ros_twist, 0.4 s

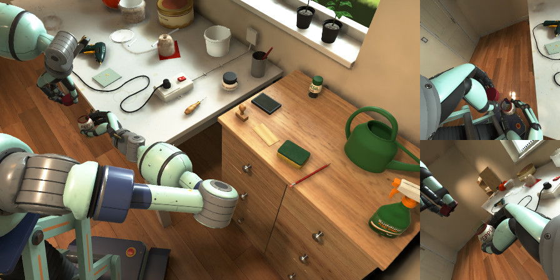R 414 -76 953, -2 97 -23, 100 2 1, 38, tips 15 19 124, 21 72 125, 5 71 126, -12 69 121. L 413 -54 1068, 0 -10 -99, -16 -98 10, 29, tips 15 -24 124, 24 -69 125, 6 -69 125, -10 -43 55. Camera -203 -570 1708, 61 9 -78, 12 -99 -3

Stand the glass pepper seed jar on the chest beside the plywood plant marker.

right_twist: {linear: {x: 0.055, y: -0.204, z: 0.008}, angular: {x: -0.02, y: -0.03, z: -0.68}}
right_gripper: {position: 0.023}
right_thumb: {thumb_x: 0.003, thumb_y: 0.002, thumb_z: -0.002}
right_index: {index_x: 0.000, index_y: 0.000, index_z: 0.000}
right_middle: {middle_x: 0.000, middle_y: 0.000, middle_z: 0.000}
right_ring: {ring_x: 0.000, ring_y: 0.000, ring_z: 0.000}
left_twist: {linear: {x: 0.027, y: -0.042, z: 0.023}, angular: {x: -0.64, y: 0.06, z: 0.05}}
left_gripper: {position: 0.014}
left_thumb: {thumb_x: 0.000, thumb_y: 0.000, thumb_z: 0.000}
left_index: {index_x: 0.000, index_y: 0.000, index_z: 0.000}
left_middle: {middle_x: 0.000, middle_y: 0.000, middle_z: 0.000}
left_ring: {ring_x: 0.000, ring_y: 0.000, ring_z: 0.000}
